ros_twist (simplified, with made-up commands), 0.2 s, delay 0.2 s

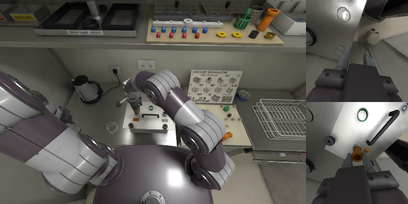R 401 127 236, 0 0 -100, -70 -71 0, 32. L 216 402 361, 1 0 -100, -99 -16 -1, 44. Base. Camera 12 4 906, 55 1 -83, 3 -100 0

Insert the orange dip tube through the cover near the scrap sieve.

right_twist: {linear: {x: 0.000, y: 0.000, z: 0.000}, angular: {x: 0.00, y: 0.00, z: 0.00}}
right_gripper: {position: 0.001}
left_twist: {linear: {x: 0.000, y: 0.000, z: 0.000}, angular: {x: 0.00, y: 0.00, z: 0.00}}
left_gripper: {position: 0.044}
cmd_vel: {linear: {x: 0.000, y: 0.000}, angular: {z: 0.00}}
